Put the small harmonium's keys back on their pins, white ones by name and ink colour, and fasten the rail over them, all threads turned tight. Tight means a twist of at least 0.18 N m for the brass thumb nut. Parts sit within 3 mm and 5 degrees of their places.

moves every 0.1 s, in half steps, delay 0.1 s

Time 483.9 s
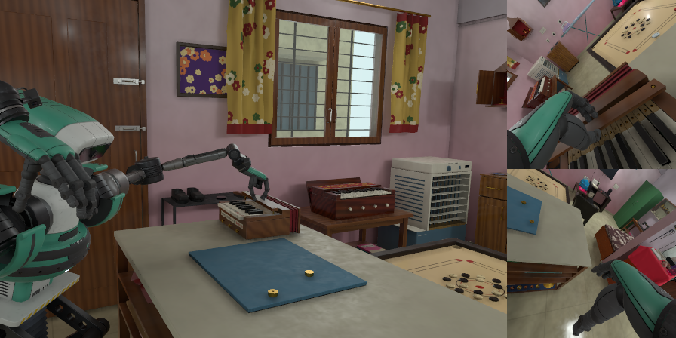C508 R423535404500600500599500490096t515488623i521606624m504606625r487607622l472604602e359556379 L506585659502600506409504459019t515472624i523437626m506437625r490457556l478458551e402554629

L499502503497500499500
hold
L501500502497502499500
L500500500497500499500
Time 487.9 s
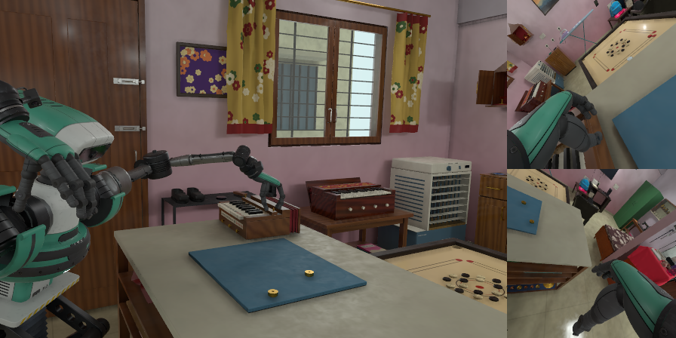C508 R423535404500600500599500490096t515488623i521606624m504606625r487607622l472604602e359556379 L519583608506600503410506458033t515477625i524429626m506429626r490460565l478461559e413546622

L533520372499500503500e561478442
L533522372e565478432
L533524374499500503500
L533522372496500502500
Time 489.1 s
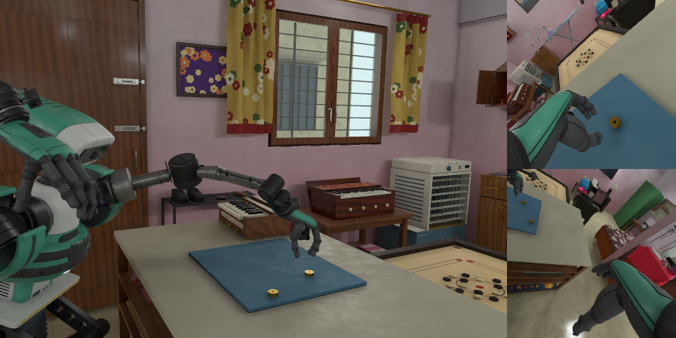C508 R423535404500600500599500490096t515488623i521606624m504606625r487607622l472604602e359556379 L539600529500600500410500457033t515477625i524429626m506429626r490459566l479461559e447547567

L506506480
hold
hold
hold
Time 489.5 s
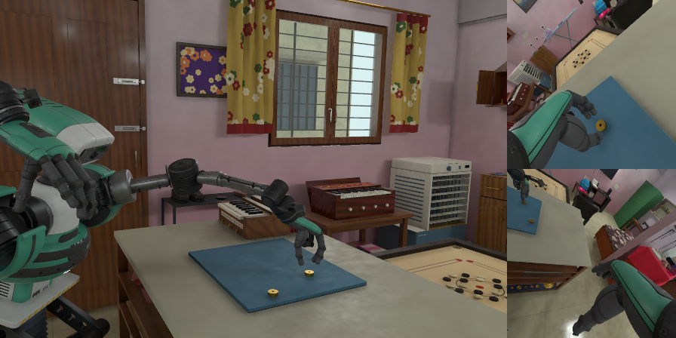C508 R423535404500600500599500490096t515488623i521606624m504606625r487607622l472604602e359556379 L540601525500600500410500457033t515477625i524429626m506429626r490459566l479461559e447548563

hold
hold
hold
L503516501
L505530502500498500500
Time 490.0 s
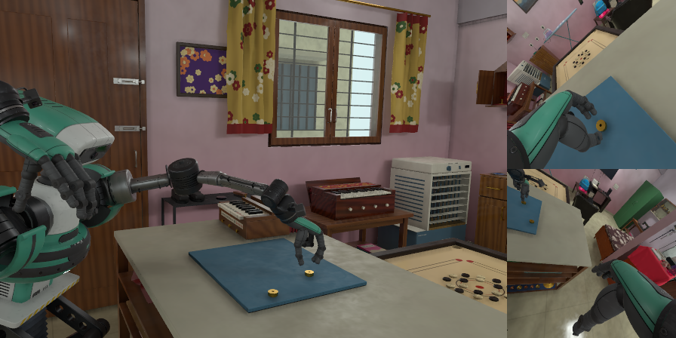C508 R423535404500600500599500490096t515488623i521606624m504606625r487607622l472604602e359556379 L540601525500600500410500457033t515477625i524429626m506429626r490459566l479461559e447548563

L503538501
L500532500t500496500i500505500m500504500e501508497
L500518500t500494500i500507500m500506500
Lt500494500i500507500m500506500
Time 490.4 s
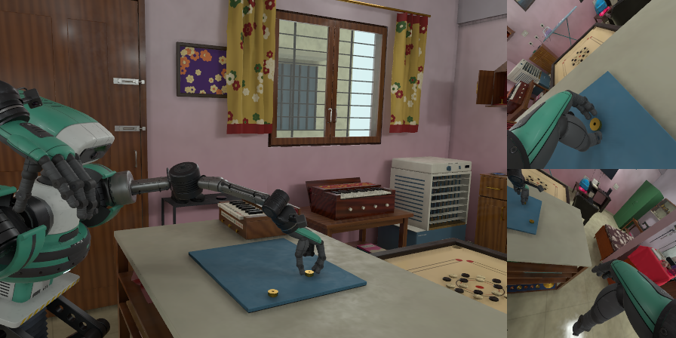C508 R424535404500600500599500490096t515488623i521606624m504606625r487607622l472604602e359556379 L541609525500600500410500456028t515475625i524432626m506431626r490459566l479461559e448551563

Lt500494500i500507500m500506500
L500500500t500495499i500507499m500506499
Lt500497499i500503499m500502499
Lt501492497i499503498m500503498r500500498l500500499
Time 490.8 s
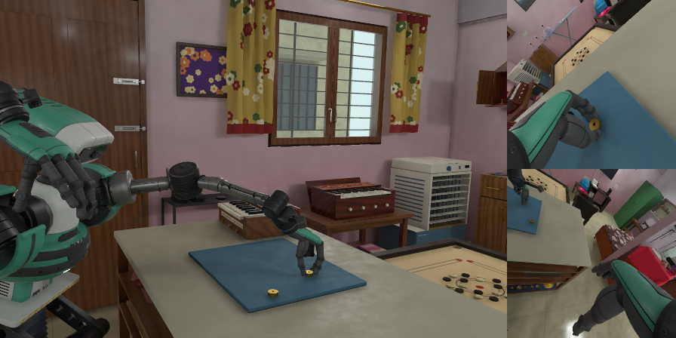C508 R423535404500600500599500490096t515488623i521606624m504606625r487607622l472604602e359556379 L541609525500600500410500456019t515472625i524438626m506437626r490459566l479461559e448551562

Lt501487496i499505498m500504498r500500497l500500497
L499496503t501487496m500505498r500500497
L496482511500498500500t501488497r500500497l501500497
L493466523500494500500r500500497
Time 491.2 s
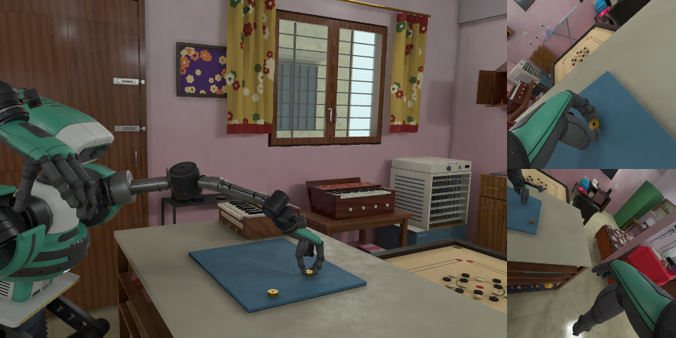C508 R423535404500600500599500490096t515488623i521606624m504606625r487607622l472604602e359556379 L541608526500600500410500456014t515468624i524439625m506437625r490460563l479460557e448551563

L488460550500484500500i499505499m500504499r500500497l500500498
L481460577500474500500t500496499i499503499m500502499r500500497l500500498
L475458602500466500500l500500498e482466566
L473460617500462500500t501494498m500502499r500499497l500499498e477466568
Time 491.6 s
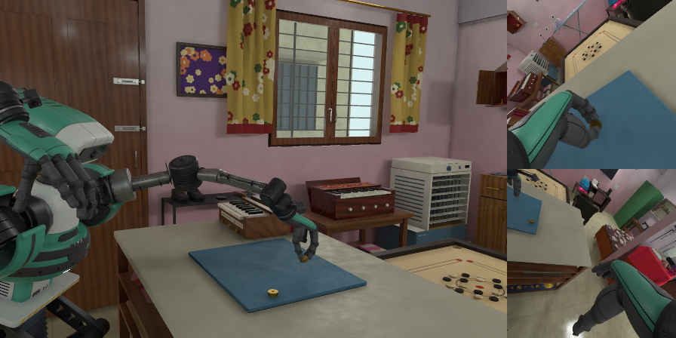C508 R423535404500600500599500490096t515488623i521606624m504606625r487607622l472604602e359556379 L538600538500600500417500444011t515466623i523441625m506439624r490460559l479460554e446546570

L471462622498460501500t501493498i500503499m500503499e476472567
L469464623500460500500t501492498i500504499l500499499
L468470624501460502500r499499499l500499499
L470468625501460502500
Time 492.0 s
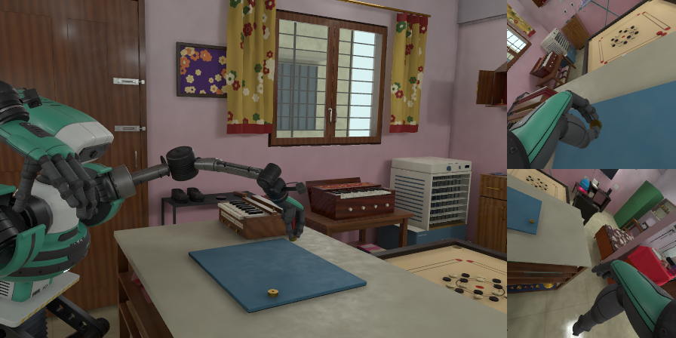C508 R423535404500600500599500490096t515488623i521606624m504606625r487607622l472604602e359556379 L532593563501600500436500423010t515466624i524441625m506439624r490459557l479459552e441540585

L470468625500458500500r500499499l500499499e475486545
L470472625500458500500
L469472623501460502500
L470474625501460502500t501494498i499503499r499499499
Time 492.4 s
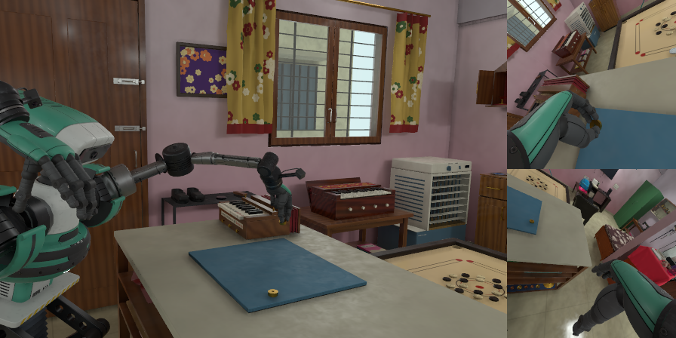C508 R423535404500600500599500490096t515488623i521606624m504606625r487607622l472604602e359556379 L525586592500600500465500406010t515466624i524441625m506439624r490458556l478458551e435538597

L470478625500458500500t501493498
L470480620500460500500t501494498e489498519
L472484606500464500500t501493498
L477488588501470502500t501494498
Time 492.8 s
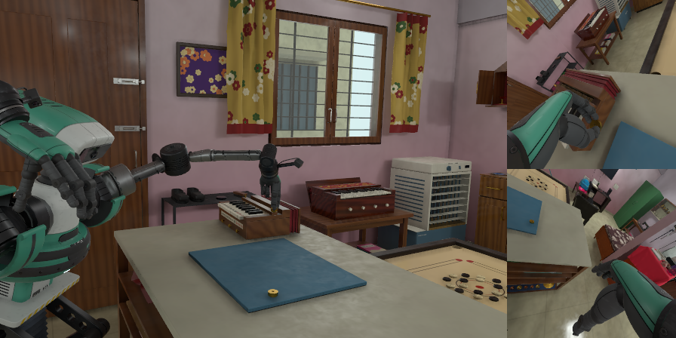C508 R423535404500600500599500490096t515488623i521606624m504606625r487607622l472604602e359556379 L519582617500600499493499400010t515466624i523441625m506439624r489457556l478458551e432539602

L484500565501478502500t501495498i500502499m500502499
L491504542502486499500
L495504522t501496499
hold
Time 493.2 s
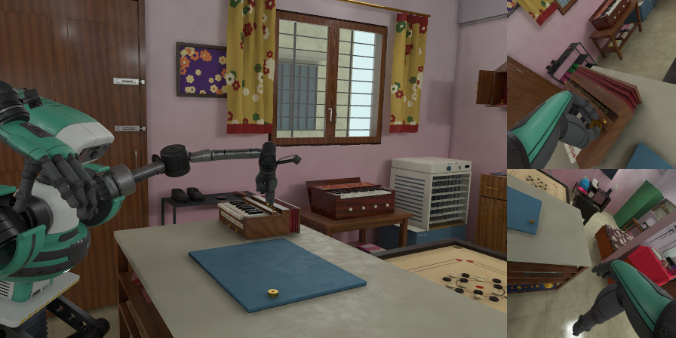C508 R423535404500600500599500490096t515488623i521606624m504606625r487607622l472604602e359556379 L516582627500600500505500400011t515466623i524441624m506439624r489457556l478458551e432540603

hold
Lt500495499m500502500r500500501
hold
Li499503500
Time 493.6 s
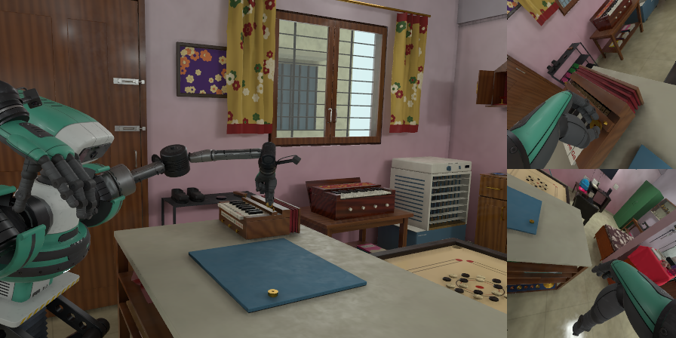C508 R423535404500600500599500490096t515488623i521606624m504606625r487607622l472604602e359556379 L516582628500600500505500400010t515466624i524441624m506439625r490457556l478458551e432540603

Lt501494498m500503499
hold
Li499504499
hold
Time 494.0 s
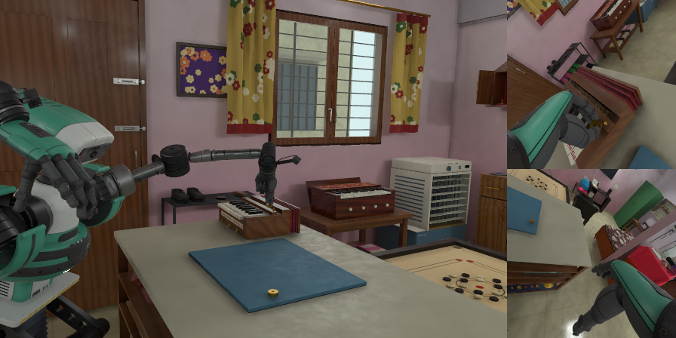C508 R423535404500600500599500490096t515488623i521606624m504606625r487607622l472604602e359556379 L516582628500600500505500400010t515466624i523442625m506440625r490457556l478458551e432540603

hold
L508500503
L515504504
L518506505
L514504507
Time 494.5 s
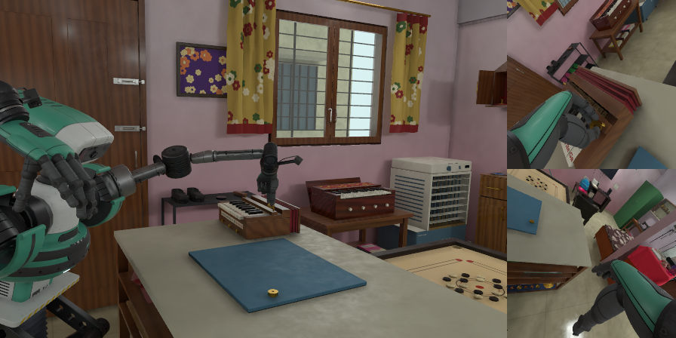C508 R423535404500600500599500490096t515488623i521606624m504606625r487607622l472604602e359556379 L518583628500600500505500400010t515467624i523442625m506440625r490457556l478458551e433541601

L509504505
L504506503
L499508503t502491498m500503499
Lt502490498i500504499m500504499r500500499
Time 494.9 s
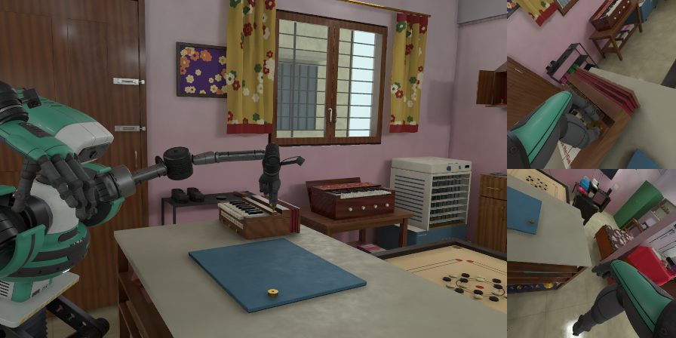C508 R423535404500600500599500490096t515488623i521606624m504606625r487607622l472604602e359556379 L520583629500600500505500400010t514467624i523443625m506440624r490457556l478458551e435542598

L500510504t502489497
L500512504
hold
L502514504
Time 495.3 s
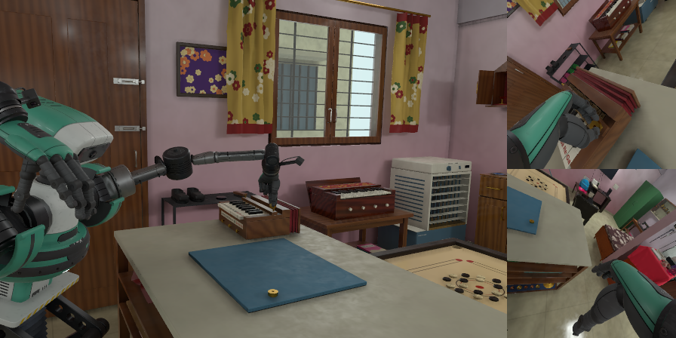C508 R423535404500600500599500490096t515488623i521606624m504606625r487607622l472604602e359556379 L519583629501600500505500400010t514467624i524444625m506441625r490457556l478458551e435542599

hold
L502516504
hold
hold
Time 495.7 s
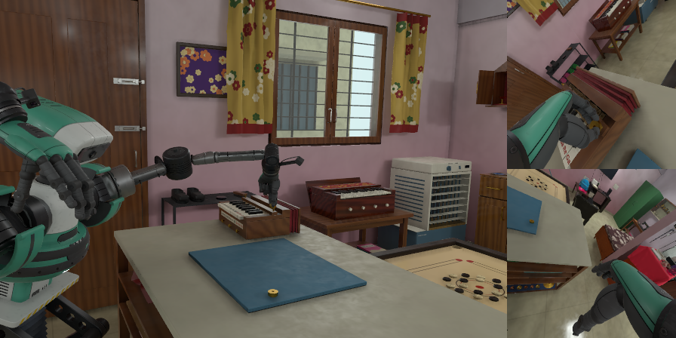C508 R423535404500600500599500490096t515488623i521606624m504606625r487607622l472604602e359556379 L519583629501600500505500400009t514467624i524444625m506441624r490457556l478458551e435542599

hold
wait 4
L499504503
L495496503
L486492502
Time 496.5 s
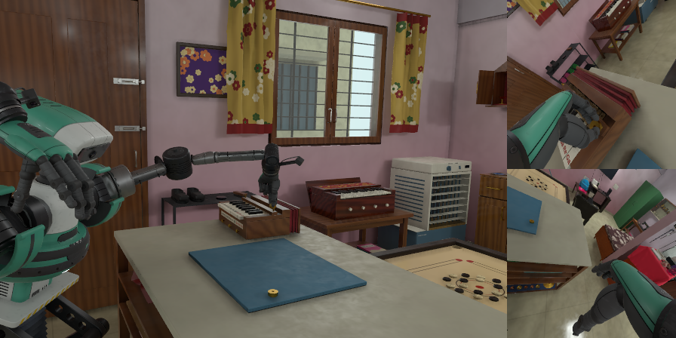C508 R423536404500600500599500490096t515488623i521606624m504606625r487607622l472604602e359556379 L519583629501600500505500400010t514467624i524444625m506441625r490457556l478458551e434542600

L478490501
Lt501493498i499502499m500502499
hold
hold
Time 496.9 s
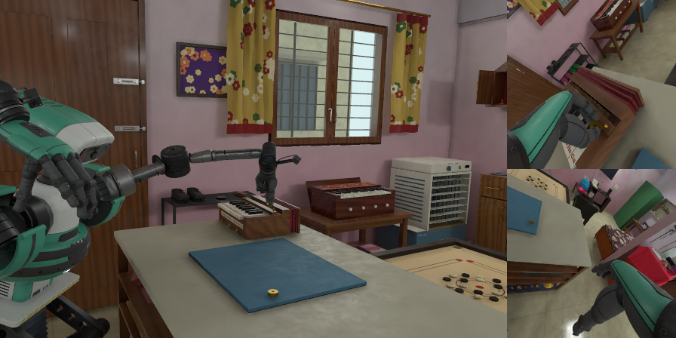C508 R423535405500600500599500490096t515488623i521606624m504606625r487607622l472604602e359556379 L516582629501600500505500400010t514467624i524443625m506440625r490457556l478458551e432541603

hold
hold
hold
hold
L506502499
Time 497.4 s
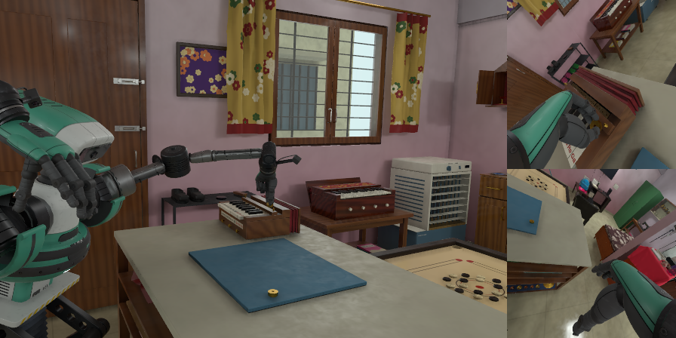C508 R423535404500600500599500490096t515488623i521606624m504606625r487607622l472604602e359556379 L517582629500600500505500400010t514467624i523443625m507440625r490457556l478458551e432541603

L515506499
L518506500
L515506499
L507504501
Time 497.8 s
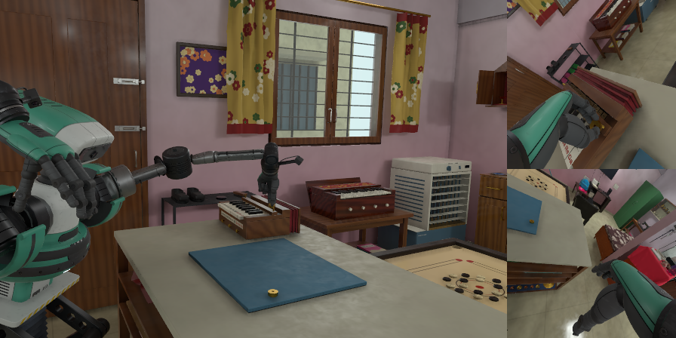C508 R423535404500600500599500490096t515488623i521606624m504606625r487607622l472604602e359556379 L519583629500600500505500400010t514467624i523443625m507440625r490457556l478458551e434542600

L503506501
L499508503t502492498m499503499
L499510503t502491498i499503499m499504499
L500510504t502489497i499504498
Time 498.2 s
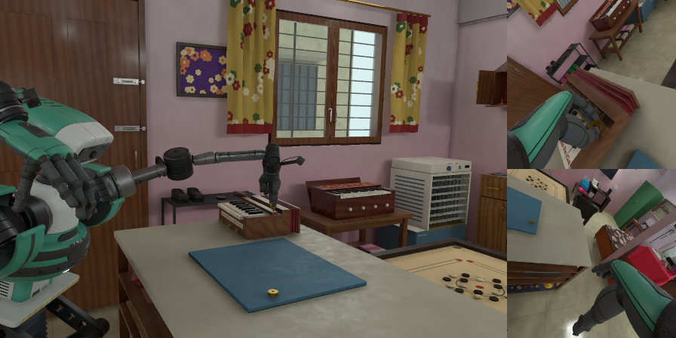C508 R423535404500600500599500490096t515488623i521606624m504606625r487607622l472604602e359556379 L520583629500600500505500400010t514467624i523443625m506440625r490457556l478458551e435542598

L500512504
Li500503499m500504498
L502514504
L502516504
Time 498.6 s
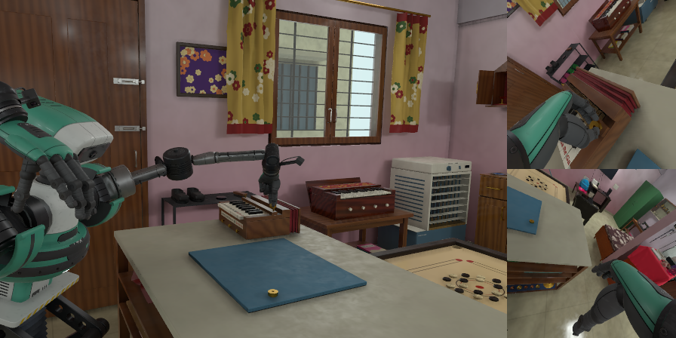C508 R423535404500600500599500490096t515488623i521606624m504606625r487607622l472604602e359556379 L520583629501600500505500400010t514467624i523444624m506441624r490457556l478458551e435543599

hold
hold
L502516504
hold
hold
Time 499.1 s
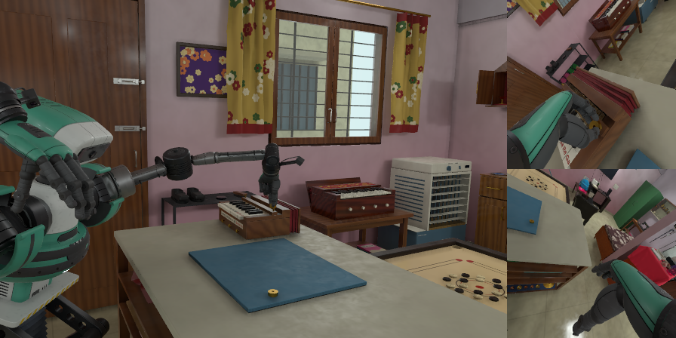C508 R423535404500600500599500490096t515488623i521606624m504606625r487607622l472604602e359556379 L520583629501600500505500400009t513467624i523444624m506440624r490457556l478458551e435543599

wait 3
L502508504
L499502503
Re501500502 L494494501e495488503
L488488499
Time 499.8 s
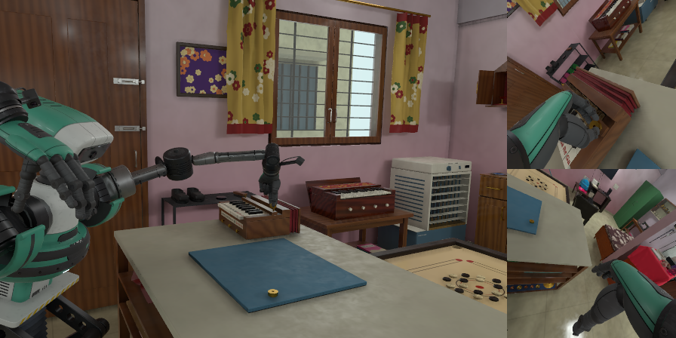C508 R423535404500600500599500490096t515488623i521606624m504606625r487607622l472604602e359556379 L520583629501600500505500400009t514467624i524444624m506440624r490457556l478458551e435543599

L485486501t502491497m500503499
L487490500t502493498i499502499
L491496500
Lm500503499
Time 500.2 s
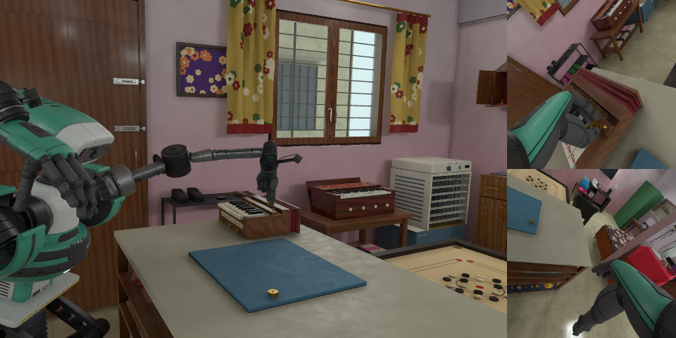C508 R423535404500600500599500490096t515488623i521606624m504606625r487607622l472604602e359556379 L517581629500600500505500400010t514466624i524443625m506440625r490457556l478458551e433540601

hold
hold
hold
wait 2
L509502500
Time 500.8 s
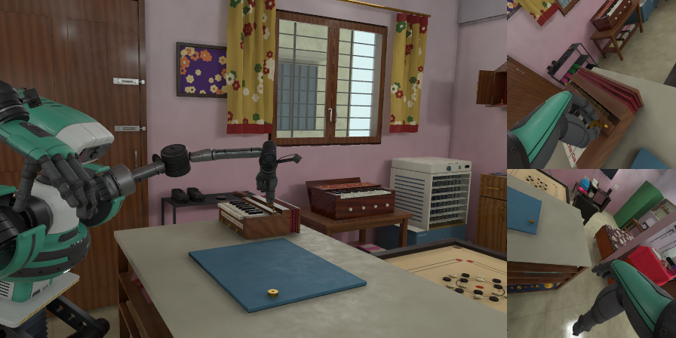C508 R423535404500600500599500490096t515488623i521606624m504606625r487607622l472604602e359556379 L517581629500600500505500400010t515466624i523442625m506440625r490457556l478458551e432540602

L516504501
L520504500
L514504498
L508502498
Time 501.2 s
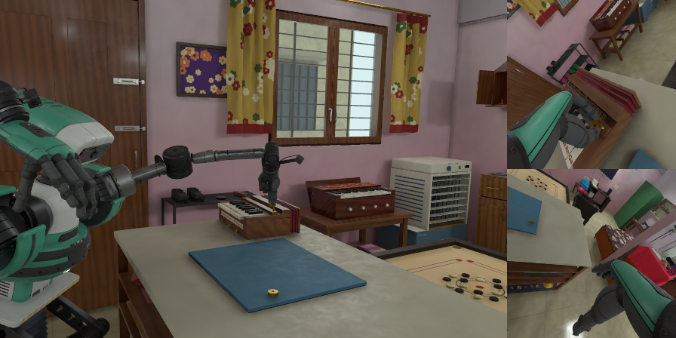C508 R423535404500600500599500490096t515488623i521606624m504606625r487607622l472604602e359556379 L520582629500600500505500400010t515466624i523442625m506440625r490457556l478458551e435541598

L501502502
hold
L498504501
L498502501
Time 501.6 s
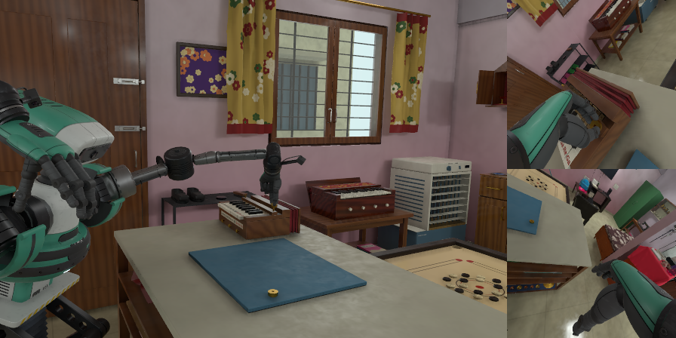C508 R423535404500600500599500490096t515488623i521606624m504606625r487607622l472604602e359556379 L521582629500600500505500400010t515466624i523442625m506440625r490457556l478458551e436542597

L499504503
L497504504
L497506504
L499508503t501491498i500504500m500503499
